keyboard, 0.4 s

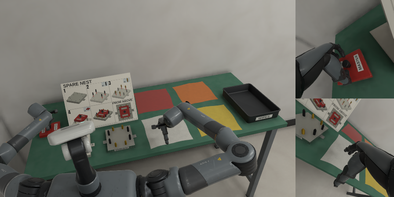R 38 857 888, 0 100 0, -19 0 98, 96, tips 17 -13 122, 29 106 123, 6 107 125, -18 107 121. L -662 918 1060, -1 100 -1, 47 0 -88, 29, tips 17 -16 108, 27 -78 109, 6 -43 74, -13 -40 67. Base. Camera 1778, -3 58 82, 100 6 0

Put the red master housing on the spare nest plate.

L> f15 x1
